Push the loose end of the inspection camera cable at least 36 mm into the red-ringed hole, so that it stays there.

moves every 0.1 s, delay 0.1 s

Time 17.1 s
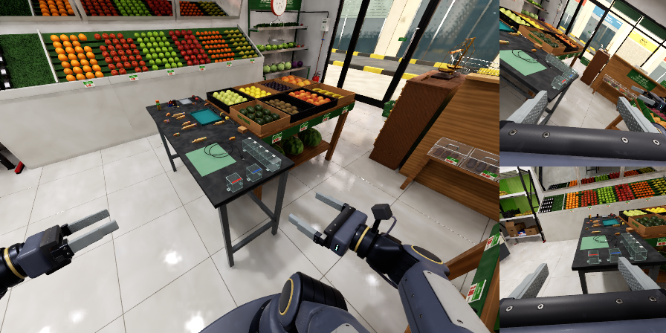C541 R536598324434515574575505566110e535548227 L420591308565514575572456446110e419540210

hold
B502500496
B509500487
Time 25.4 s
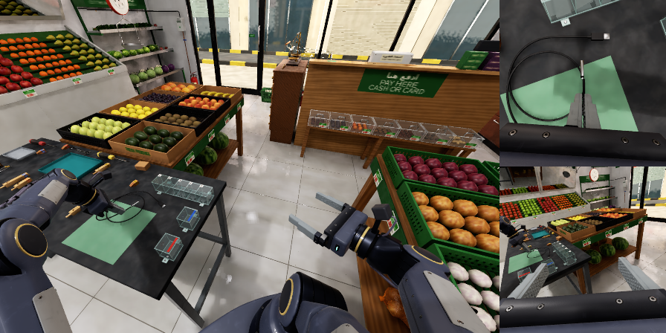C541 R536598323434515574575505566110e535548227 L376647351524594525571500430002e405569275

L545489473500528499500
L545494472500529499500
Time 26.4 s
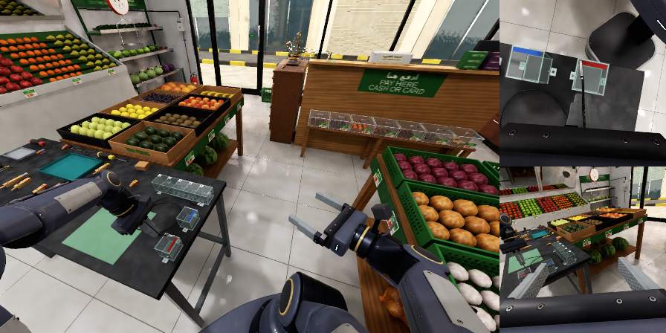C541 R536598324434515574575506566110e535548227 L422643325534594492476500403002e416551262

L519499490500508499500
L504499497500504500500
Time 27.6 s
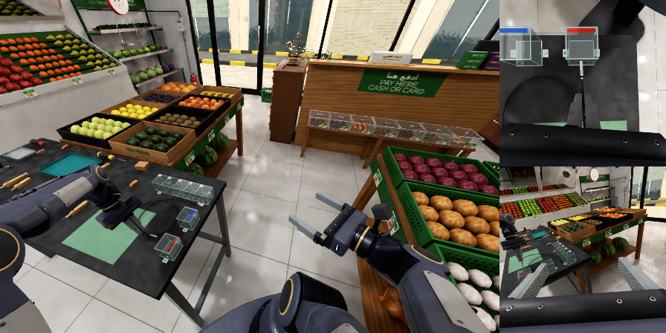C541 R536598324434515574575505566110e535548227 L405645329533593486461500408002e410560269

L500522499
L506514497500500500500
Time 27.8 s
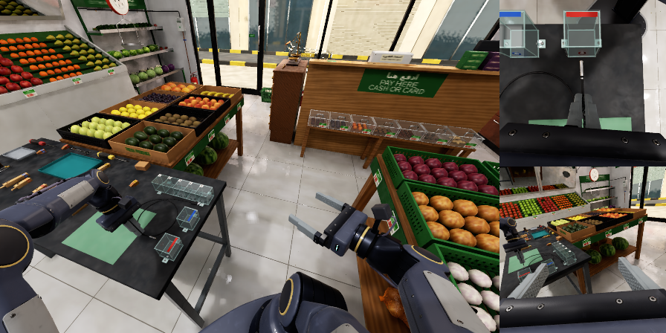C541 R536598323434515574575506566110e535548226 L403650330533593486461500408002e408563271

L508506497
L507501498
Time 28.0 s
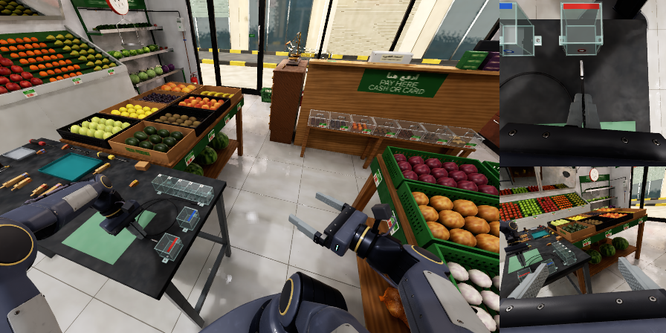C541 R536598324434515574575505566110e535548226 L404654329533593486461500408002e408563272

hold
hold
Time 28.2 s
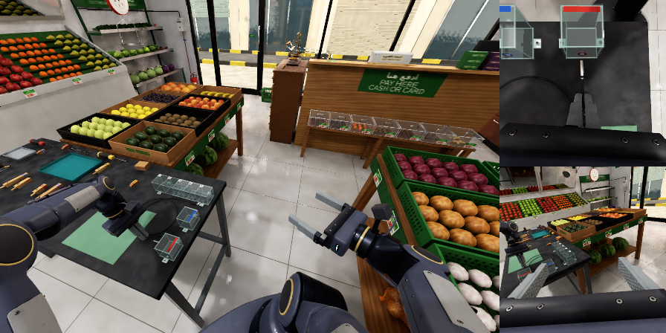C541 R536598324434515574575506566110e535548227 L405655329533593486461500408002e408563272

hold
L502500498
L503500497
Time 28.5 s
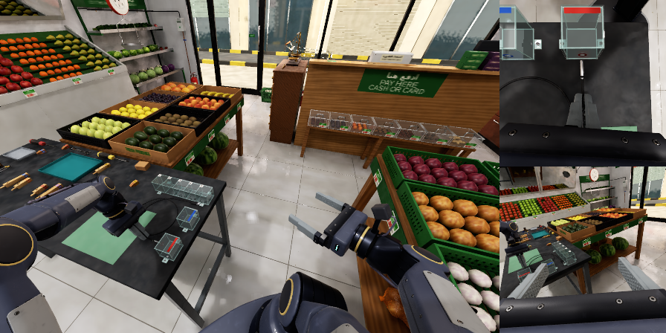C541 R536598324434515574575506566110e535548227 L405655329533593486461500408002e408563272

L503500497
L503500497
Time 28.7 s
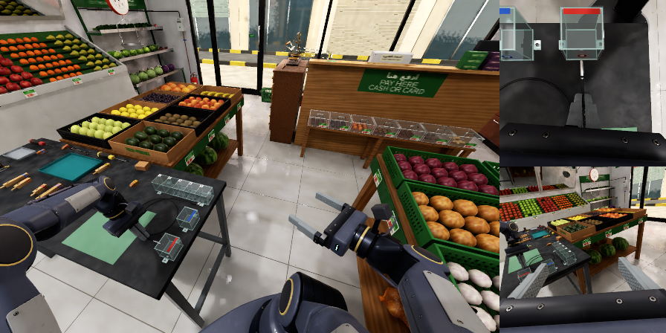C541 R536598324434515574575506566110e535548227 L406655329533593486461500408002e408562272

L504500498
L505499498
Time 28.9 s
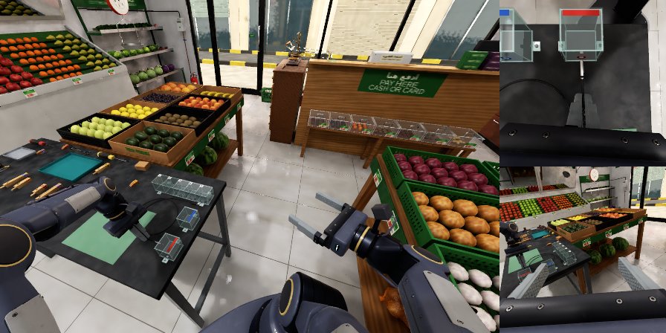C541 R536598324434515574575506566110e535548227 L406655328533593486461500408002e409562271

L506499498
L506499497
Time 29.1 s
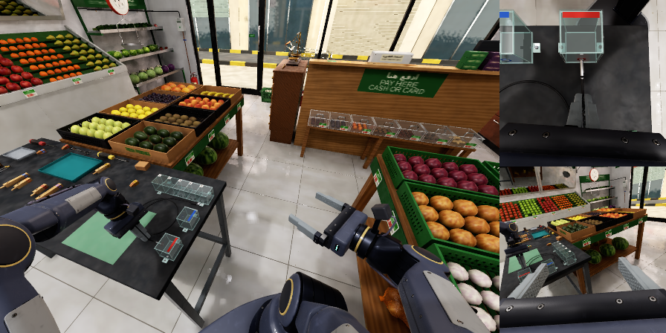C541 R536598324434515574575506566110e535548227 L407655328533593486461500408002e409562271

hold
hold
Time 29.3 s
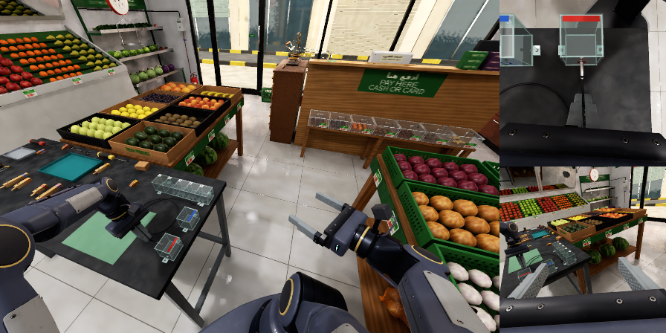C541 R536598324434515574575506566110e535548227 L408655328533593486461500408002e409561271

hold
L507499497
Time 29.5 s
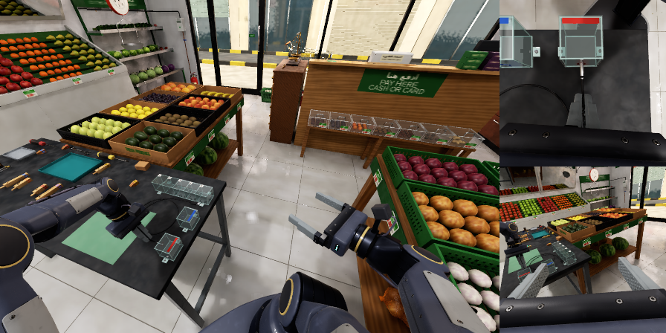C541 R536598324434515574575506566110e535548227 L409655328533593486461500408002e409561271

L515500495
L519499494
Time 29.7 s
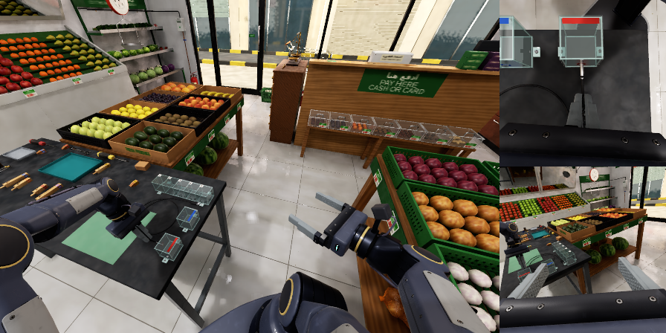C541 R536598324434515574575505566110e535548227 L410655327533593486461500408002e411560270

L519499493
L518499493
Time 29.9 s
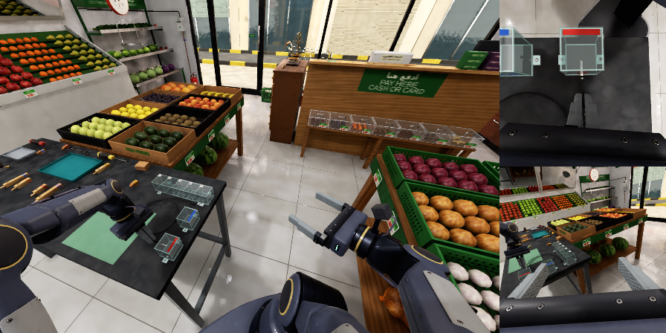C541 R536598324434515574575506566110e535548227 L414655326533593486461500408002e412558269

L515499494
L508499497
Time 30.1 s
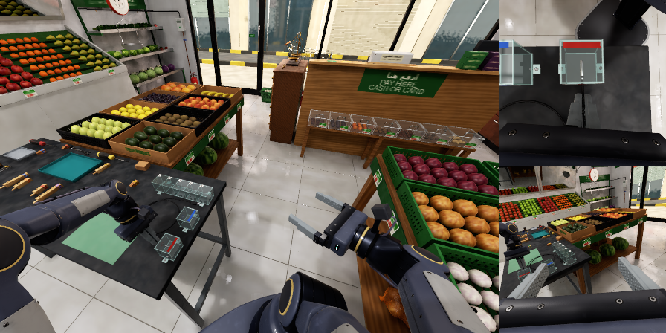C541 R536598324434515574575506566110e535548227 L417655325533593486461500408002e412558269

hold
L501500499
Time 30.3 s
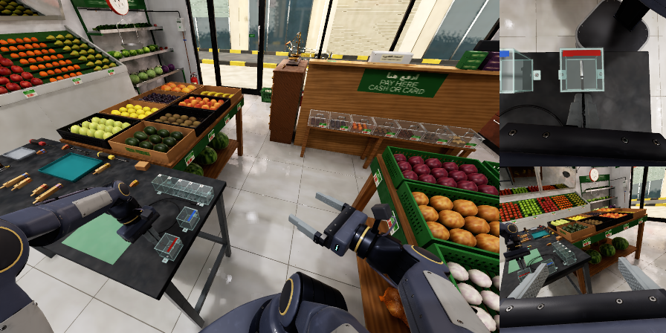C541 R536598324434515574575506566110e535548227 L419655324533593486461500408002e413557268

hold
L500499499500500500514
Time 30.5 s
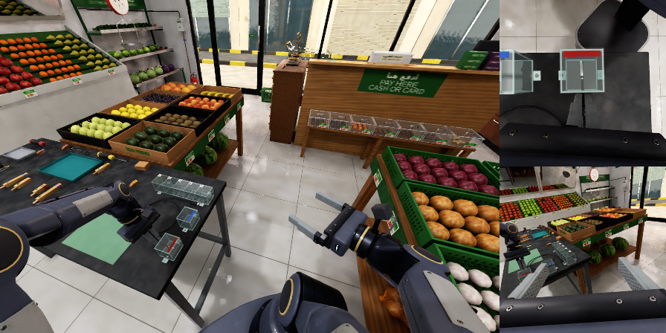C541 R536598324434515574575506566110e535548227 L419655324533593486461500408002e413557268

L500499499
hold
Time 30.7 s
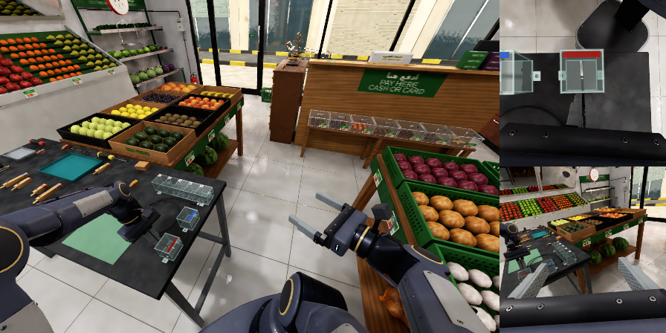C541 R536598324434515574575506566110e535548227 L419655324533593486461500408002e413557268

hold
L500499500500500500510
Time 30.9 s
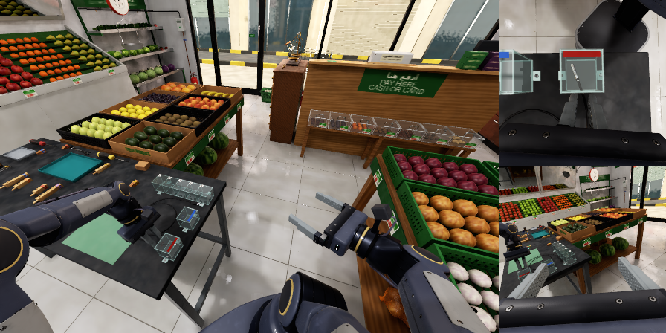C541 R536598324434515574575506566110e535548227 L419655324533593486461500408016e413557268

L498494500
L497487500500500500514
